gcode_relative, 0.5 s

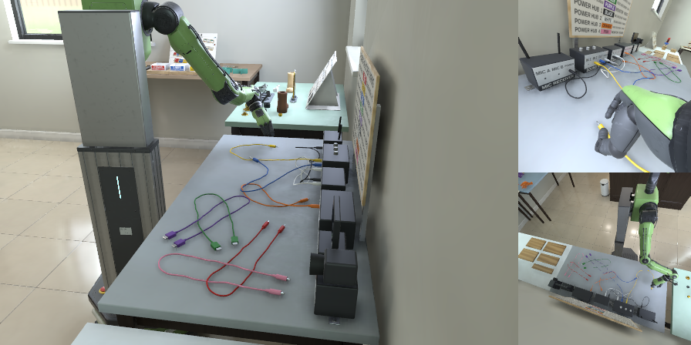R 322 -543 53, 8 -37 -92, -97 -23 0, 11, tips 17 29 107, 17 66 108, 7 43 74, -10 40 66. Base. Camera -1468 -599 663, 91 6 -41, 6 -100 0

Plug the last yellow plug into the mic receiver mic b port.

G91 G1 X-14.3 Y12.6 Z-21.9 A-0.2 B1.2 C-6.7 S11.7
